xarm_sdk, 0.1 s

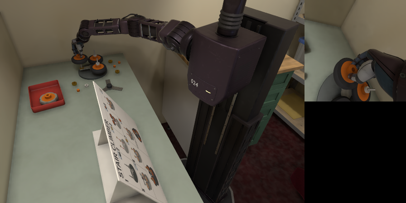R 266 -758 122, 0 0 -100, 22 -98 0, 20, tips 13 23 104, 20 56 105, 4 54 105, -8 36 47, -18 35 43. Base. Camera 629 372 746, -47 -60 -65, -80 61 2
arm.set_servo_cartesian([266.1, -758.2, 122.3, -179.8, -0.1, 12.5])
arm.set_gripper_position(215)
arm.move_thumb(12.9, 22.5, 104.3)
arm.move_index(20.2, 56.4, 105.3)
arm.move_middle(4.3, 54.5, 104.9)
arm.move_ring(-8.4, 35.8, 46.8)
arm.move_little(-18.2, 35.0, 42.6)
base.move(0.0, 0.0, 0.0)

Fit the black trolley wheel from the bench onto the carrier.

arm.set_servo_cartesian([266.3, -758.1, 117.8, -179.8, -0.2, 12.4])
arm.set_gripper_position(56)
arm.move_thumb(15.9, 48.0, 94.8)
arm.move_index(17.3, 40.4, 100.2)
arm.move_middle(4.4, 44.1, 100.5)
arm.move_ring(-8.8, 35.2, 47.4)
arm.move_little(-17.8, 35.0, 42.5)
base.move(0.0, 0.1, 0.0)
